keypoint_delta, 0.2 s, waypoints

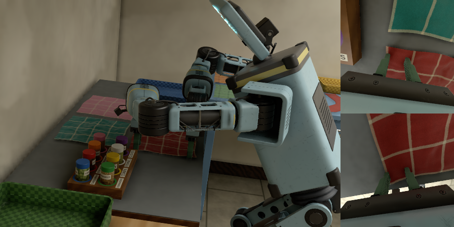R 151 706 1472, 0 100 0, 9 0 100, 37. L -55 706 1496, -1 100 0, 11 0 99, 36. Base. Camera 720, 4 35 94, 99 -11 0

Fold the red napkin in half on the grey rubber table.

R500501505501500508500500494 L501501506499500491500499505 B500499500
